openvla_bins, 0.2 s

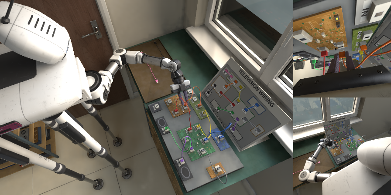R 227 26 1055, 31 93 20, 93 -34 11, 20. Base. Camera 1006, -11 -54 -83

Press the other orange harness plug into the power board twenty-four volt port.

129 132 133 128 128 128 0 128 128 128
